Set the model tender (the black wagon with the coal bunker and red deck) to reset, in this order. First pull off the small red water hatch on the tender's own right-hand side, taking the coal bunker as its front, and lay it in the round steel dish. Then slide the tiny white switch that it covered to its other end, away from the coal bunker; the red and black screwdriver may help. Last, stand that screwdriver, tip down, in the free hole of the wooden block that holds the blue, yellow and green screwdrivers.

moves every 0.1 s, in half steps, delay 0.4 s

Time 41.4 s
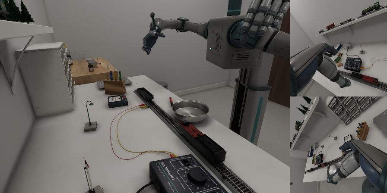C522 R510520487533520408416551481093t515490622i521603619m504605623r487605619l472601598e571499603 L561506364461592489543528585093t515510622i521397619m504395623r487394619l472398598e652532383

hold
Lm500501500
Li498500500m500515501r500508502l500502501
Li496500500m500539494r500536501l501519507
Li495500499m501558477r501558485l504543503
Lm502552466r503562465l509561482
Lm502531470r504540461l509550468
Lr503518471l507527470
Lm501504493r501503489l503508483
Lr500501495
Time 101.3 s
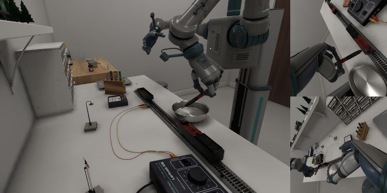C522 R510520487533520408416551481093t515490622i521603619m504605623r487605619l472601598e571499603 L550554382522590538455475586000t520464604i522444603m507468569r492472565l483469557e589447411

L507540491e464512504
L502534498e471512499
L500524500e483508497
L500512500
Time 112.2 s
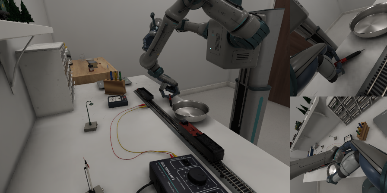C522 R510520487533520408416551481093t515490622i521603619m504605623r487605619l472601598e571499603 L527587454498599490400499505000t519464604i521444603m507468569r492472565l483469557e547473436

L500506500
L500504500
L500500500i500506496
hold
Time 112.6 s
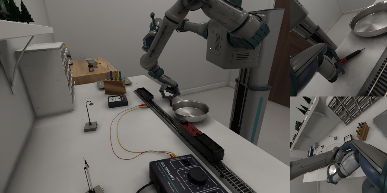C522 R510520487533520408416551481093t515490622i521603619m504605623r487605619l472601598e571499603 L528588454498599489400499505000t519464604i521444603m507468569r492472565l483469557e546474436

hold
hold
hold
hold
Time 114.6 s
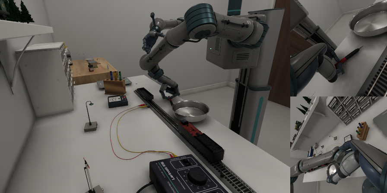C522 R510520487533520408416551482093t515490622i521603619m504605623r487605619l472601598e571499603 L528589454499599489400499505000t519465607i520447602m507468570r492471564l483469557e544498405

L500490500t498523507i496471510m500499506r499499506l499500509
L500474500t497516505i497480509m500497511r499500503l500499510
L500456500t498507504m500498511r500499503
L500434500m500498508r500499503l500499504
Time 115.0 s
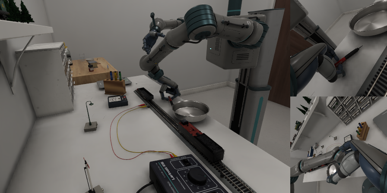C522 R510520487533520408416551481093t515490622i521603619m504605623r487605619l472601598e571499603 L528589454499599489400499505009t518475607i518435604m507467573r492471567l483469559e544499405

L501424492500494502500m499499504r500499503
L500422478503484506500r499499503l500499502
L500438464504474510500m500499501r499499503
L500464453504468511500l501499502
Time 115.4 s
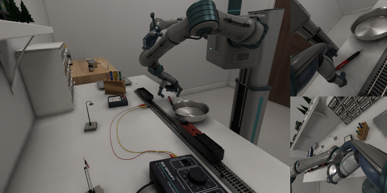C522 R510520487533520408416551481093t515490622i521603619m504605623r487605619l472601598e571499603 L528580454498599490400499505035t515490612i515415613m507465585r492469573l482468567e547493403

L499482449504466511500r500500502
L499486449504466513500l501500501
L500486451504466513500
L502486453504466513500l500500501
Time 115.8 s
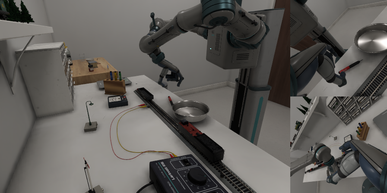C522 R510520487533520408416551481093t515490622i521603619m504605623r487605619l472601598e571499604 L528567447493599492401492487035t515490612i515415613m506464586r491468577l481468569e557488392

L502486451504466513500
L500486451504466511500
L500486451504466511500
L500486451504466513500
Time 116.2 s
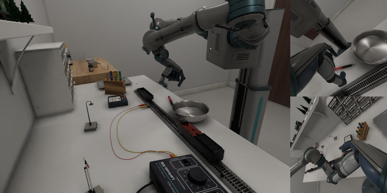C522 R510520487533520408416551481093t515490622i521603619m504605623r487605619l472601598e571499604 L527564436485599493409483462036t515490612i515415613m507463587r491468578l482468570e571491379

L500486451504466513500
L500486453502466512500
L500488451504466511500
L500490451506466509500
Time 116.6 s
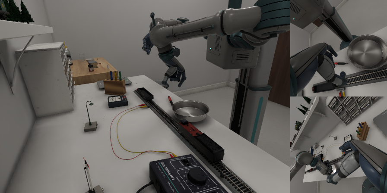C522 R510520487533520408416551481093t515490622i521603619m504605623r487605619l472601598e571499604 L527560425477597491424476439036t515490612i515415613m507463587r491468578l481468570e586498369

L499492449505464505500
L499496449506464501500
L497500450508466497500
L495502450509466492500
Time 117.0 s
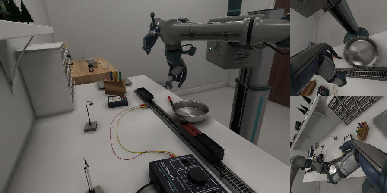C522 R510520487533520408416551481093t515490622i521603619m504605623r487605619l472601598e571499604 L527557415471595488445473421036t515490612i515415613m507463587r491468578l481468570e599509365

L495502450509466492500
L497502450509464492500
L498502452509464492500
L498502452511466492500
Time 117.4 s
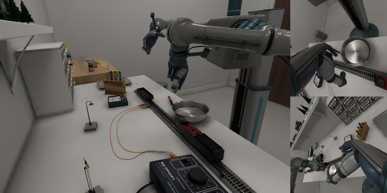C522 R510520487533520408416551481093t515490622i521603619m504605623r487605619l472601598e571499604 L526557403476596487468479408036t515490612i515415613m507463587r491468578l481468570e607517365

L497504450511466492500
L497504450509466492500
L497502450509466492500
L497502450509466492500
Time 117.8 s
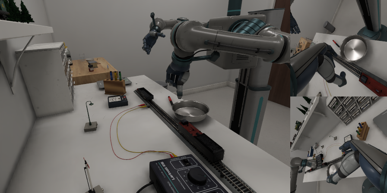C522 R510520487533520408416551481093t515490622i521603619m504605623r487605619l472601598e571499603 L526558394484598489490487401036t515490612i515415613m507463587r491468578l481468570e610521365

L497504450509466492500
L496504454509468494500
L497504460507470495500
L498508466507476495500
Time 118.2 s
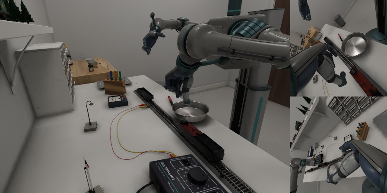C522 R510520487533520408416551481093t515490622i521603619m504605623r487605619l472601598e571499603 L526558382494600494519496402036t515490612i515415613m507463587r491468578l481468570e613525366

L500516474505482495500
L500528488
L499528496
hold
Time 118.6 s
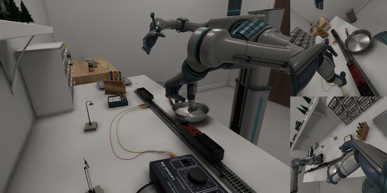C522 R510520487533520408416551481093t515490622i521603619m504605623r487605619l472601598e571499603 L526560373499600500540501408036t515490612i515415613m507463587r491468578l481468570e614527366

hold
hold
hold
hold
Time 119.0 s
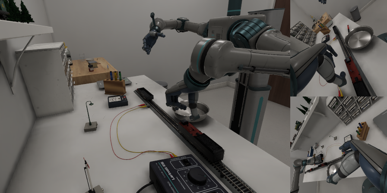C522 R510520487533520408416551481093t515490622i521603619m504605623r487605619l472601598e571499603 L526564371500600501543501410036t515490612i515415613m507463587r491468578l481468570e615527366

Li504504503
hold
Li504505503
Li504505502
Li504505502
Li503505502
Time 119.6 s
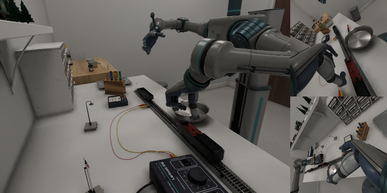C522 R510520487533520408416551481093t515490622i521603619m504605623r487605619l472601598e571499603 L526564371500600501543501410034t515490612i518418615m507463587r491468578l481468570e615527366

Li501505501
Li500505501
Li500505501
Li500505501
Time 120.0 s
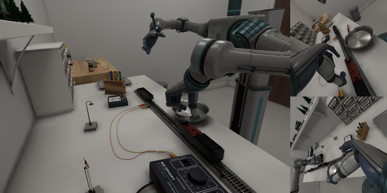C522 R510520487533520408416551481093t515490622i521603619m504605623r487605619l472601598e571499603 L526564371500600501543501410031t515490612i523424618m507463587r491468578l481468570e615527366

Li500505501
Li499505501
L500502500i499505500
L500506500i499505500
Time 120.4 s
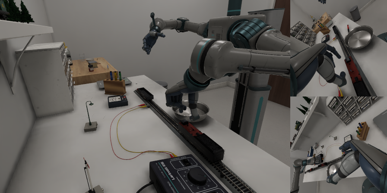C522 R510520487533520408416551481093t515490622i521603619m504605623r487605619l472601598e571499603 L526564371500600501543501410028t515490612i523430619m507463587r491468578l481468570e615527366

L500510502i500505500
L500510502i500505500
L500510500i500505500
L500512500i499505500
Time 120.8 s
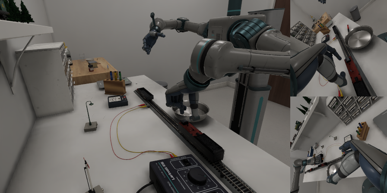C522 R510520487533520408416551481093t515490622i521603619m504605623r487605619l472601598e571499603 L526565371500600501543501410025t515490612i522436619m507463587r491468578l481468570e615528366

L500514500500498500500i499505500
L500512502i499505499
L500512502i500505499
L500512500i500505499
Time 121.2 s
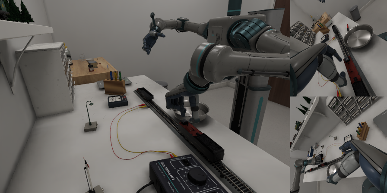C522 R510520487533520408416551481093t515490622i521603619m504605623r487605619l472601598e571499603 L526567371500600501543501410022t515490612i522442620m507463587r491468578l481468570e615528367

L500512500i500505499
L502510502i499505499
L502510502i500503499
L500506500i500501500
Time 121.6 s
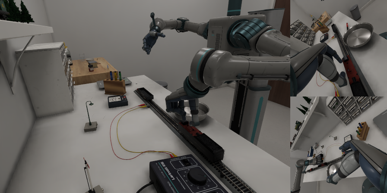C522 R510520487533520408416551481093t515490622i521603619m504605623r487605619l472601598e571499603 L526570372500600501544501410019t515490612i521448619m507463587r491468578l481468570e615529367

hold
hold
hold
hold
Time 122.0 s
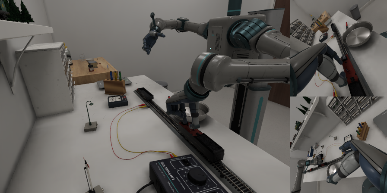C522 R510520487533520408416551481093t515490622i521603619m504605623r487605619l472601598e571499603 L526572372500600501544501410017t515490612i521452618m507463587r491468578l481468570e616529367

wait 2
L500502500496504501500
L500504500492508499500
L498506500493508497500
L498506500495506497500
L500506500496504499500
hold
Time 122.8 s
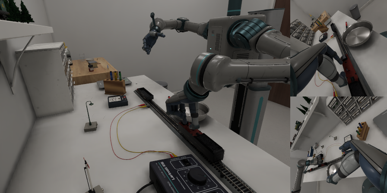C522 R510520487533520408416551481093t515490622i521603619m504605623r487605619l472601598e571499603 L526572372500600499542499409017t515490612i521452618m507463587r491468578l481468570e615529367

L500502500
hold
hold
Li500501500
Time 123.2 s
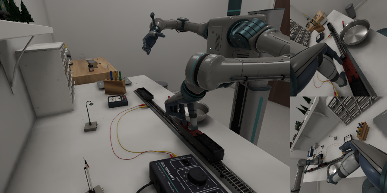C522 R510520487533520408416551481093t515490622i521603619m504605623r487605619l472601598e571499603 L526573372501600495538495408017t515490612i521452618m507463587r491468578l481468570e614527366

L500502500502500500500
L502504502
Li500499500
L500504500
L500500500i500499500
Li500498501
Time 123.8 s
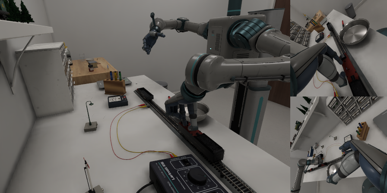C522 R510520487533520408416551481093t515490622i521603619m504605623r487605619l472601598e571499603 L526574372501600496538496408017t515490612i521453618m507463587r491468578l481468570e614527366

Li500499500
Li500501500
hold
hold
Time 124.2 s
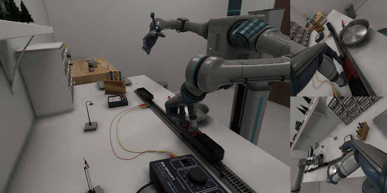C522 R510520487533520408416551481093t515490622i521603619m504605623r487605619l472601598e571499603 L526574372501600496538496408017t515490612i520453618m507463587r491468578l481468570e614527366

Li500499500
L500500498i500498501
hold
L500502498i500498501
L500502498
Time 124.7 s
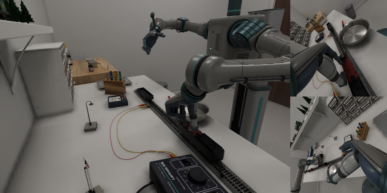C522 R510520487533520408416551481093t515490622i521603619m504605623r487605619l472601598e571499603 L526574372501600496538496408016t515490612i520454618m507463587r491468578l481468570e614527366

L502502498
L502500498
L502500498
L502500498
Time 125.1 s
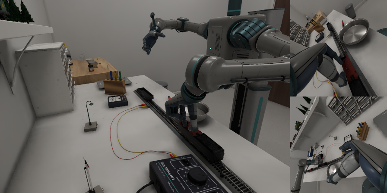C522 R510520487533520408416551481093t515490622i521603619m504605623r487605619l472601598e571499603 L526574371501600496538496408017t515490612i520452618m507463587r491468578l481468570e614527366

L502500498
hold
Li500501500
hold
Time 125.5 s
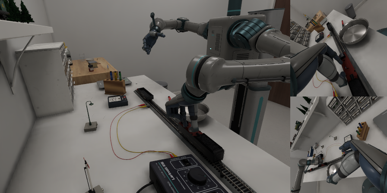C522 R510520487533520408416551481093t515490622i521603619m504605623r487605619l472601598e571499603 L526574371501600496538496408018t515490612i520451619m507463587r491468578l481468570e614527366

Li501500500
Li500499500
hold
hold
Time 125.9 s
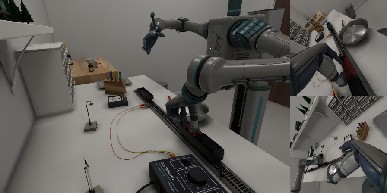C522 R510520487533520408416551481093t515490622i521603619m504605623r487605619l472601598e571499603 L526574371501600496538496408018t515490612i520451619m507463587r491468578l481468570e614527366

Li500501500
L500500500498502500500
L498500500498504498500
L498500502498504498500i500499500
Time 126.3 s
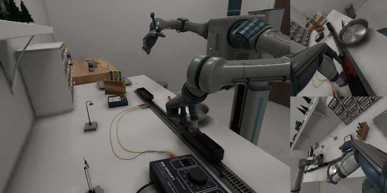C522 R510520487533520408416551481093t515490622i521603619m504605623r487605619l472601598e571499603 L526574371501600496538496408018t515490612i520451619m507463587r491468578l481468570e614527366

L500500502498504498500
L500500500
hold
L500502500i500501500
Li500502499
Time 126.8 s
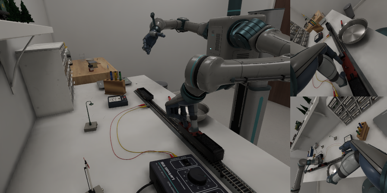C522 R510520487533520408416551481093t515490622i521603619m504605623r487605619l472601598e571499603 L526574371502600495536494407017t515490612i521451619m507463587r491468578l481468570e613526366

L500500500
hold
hold
hold
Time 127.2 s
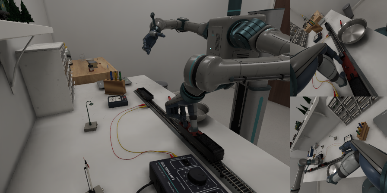C522 R510520487533520408416551481093t515490622i521603619m504605623r487605619l472601598e571499603 L526574371502600494535494407017t515490612i521452619m507463587r491468578l481468570e613526366

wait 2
L500500500502498502500
hold
L502500500504496501500
L502500500504496501500
L502500500502498502500
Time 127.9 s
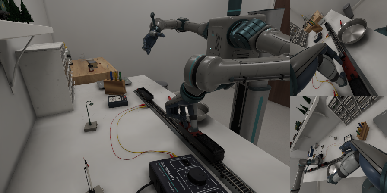C522 R510520487533520408416551481093t515490622i521603619m504605623r487605619l472601598e571499603 L526574371502600494535494407017t515490612i521453618m507463587r491468578l481468570e613526366

L500500500
hold
hold
hold
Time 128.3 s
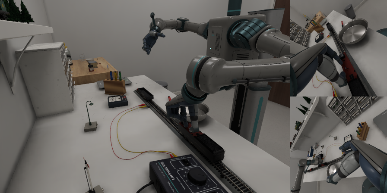C522 R510520487533520408416551481093t515490622i521603619m504605623r487605619l472601598e571499603 L526574371501600497538497407017t515490612i521453618m507463587r491468578l481468570e614527366

Lt501500500
Lt500495500
Lt498495500
Lt498495500
Lt499495500
Lt500495500
Lt500495500
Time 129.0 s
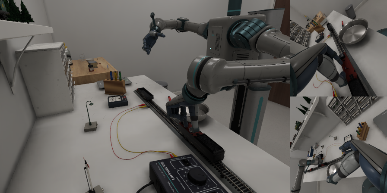C522 R510520487533520408416551481093t515490622i521603619m504605623r487605619l472601598e571499603 L526574371501600497538497407015t515488612i521453618m507463587r491468578l481468570e614527366

Lt500495500
Lt501495500
Lt501496500
Lt501496500
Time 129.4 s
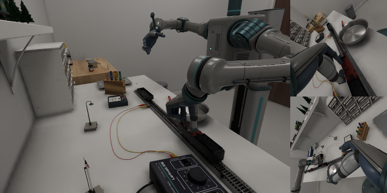C522 R510520487533520408416551481093t515490622i521603619m504605623r487605619l472601598e571499603 L526574371501600497538497407009t514482612i521453618m507463587r491468578l481468570e614527366

Lt501496499
Lt501496499
L500496500t501496499
L500490500t501496499
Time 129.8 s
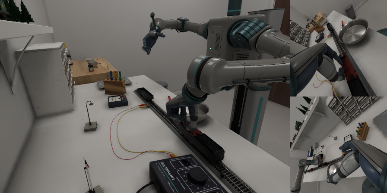C522 R510520487533520408416551481093t515490622i521603619m504605623r487605619l472601598e571499603 L526574371501600497538497407003t515476612i521453618m507463587r491468578l481468570e614527366

L500480500t501496499
L500476500t500496499
L500484500t500496499
Lt500496499
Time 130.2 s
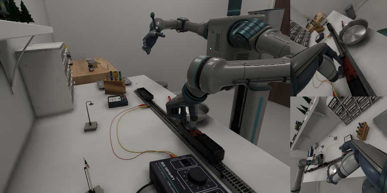C522 R510520487533520408416551481093t515490622i521603619m504605623r487605619l472601598e571499603 L526574371501600497538497407000t516471611i521453618m507463587r491468578l481468570e614527366

Lt501496499
Lt501496499
Lt501503500i500493500
L500494500t499521503i497473499
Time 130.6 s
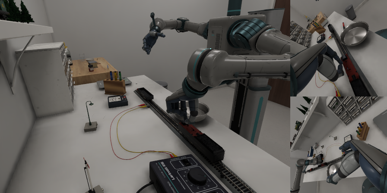C522 R510520487533520408416551481093t515490622i521603619m504605623r487605619l472601598e571499603 L526570371501600497538497407000t516466610i521453618m507463587r491468578l481468570e614527366

L500488500t498524503i497466496
L498490500i497472495
L498494500t499510500i496485495
Lt500505500
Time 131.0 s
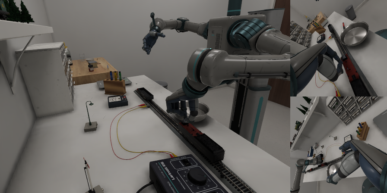C522 R510520487533520408416551481093t515490622i521603619m504605623r487605619l472601598e571499603 L526570371501600497538497407000t517465610i521449618m507463587r491468578l481468570e614527366

hold
hold
Lt498500499
Lt500500499
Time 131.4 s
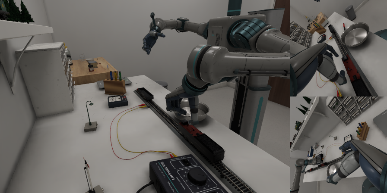C522 R510520487533520408416551481093t515490622i521603619m504605623r487605619l472601598e571499603 L526568371501600497538497407033t515488613i516417613m507463587r491468578l481468570e614526366

hold
Lt501500500
hold
hold
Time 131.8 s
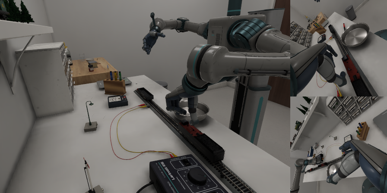C522 R510520487533520408416551481093t515490622i521603619m504605623r487605619l472601598e571499603 L526568371501600497538497407035t515490613i515416613m507463587r491468578l481468570e614526366

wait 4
Li504504503
hold
Li504505502
Li504505502
Li504505502
Li503505502
Li501505501
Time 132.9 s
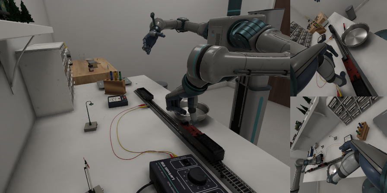C522 R510520487533520408416551481093t515490622i521603619m504605623r487605619l472601598e571499603 L526568371501600497538497407033t515489612i518419615m507463587r491468578l481468570e614526366

Li500505501
Li500505501
Li500505501
Li500505501
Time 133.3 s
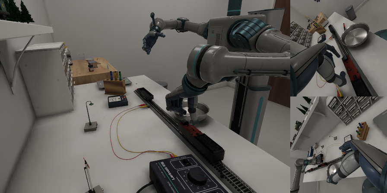C522 R510520487533520408416551481093t515490622i521603619m504605623r487605619l472601598e571499603 L526568371501600497538497407030t515489612i522424617m507463587r491468578l481468570e614526366

Li500505501
Li500501500
L502504500502500502500i500501500
L502508500504500501500i500501500
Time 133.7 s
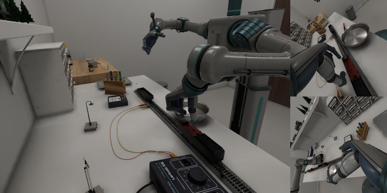C522 R510520487533520408416551481093t515490622i521603619m504605623r487605619l472601598e571499603 L526568371501600497538497407027t515489612i523431619m507463587r491468578l481468570e614526366

L500510500504502501500
L500510498502502502500
L500510498504500501500i500501500
L502510500504500501500
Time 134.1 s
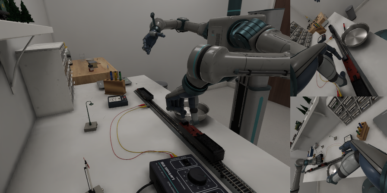C522 R510520487533520408416551481093t515490622i521603619m504605623r487605619l472601598e571499603 L526569371500600498538498407026t515489612i523434619m507463587r491468578l481468570e614527366

L502510500504502501500
L500510500i500501500
hold
L500506498500500500500
